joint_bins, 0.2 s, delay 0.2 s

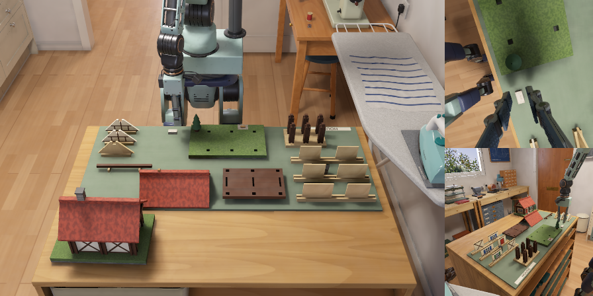R joints 7 16 -5 139 6 24 -108, 340 -60 83, 2 2 -100, 100 0 2, 31. Torso joints 436. Base. Camera 1632 123 1069, -75 -2 -66, -2 100 0

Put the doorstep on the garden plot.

133 134 130 127 129 123 124 58 128 128 128 128
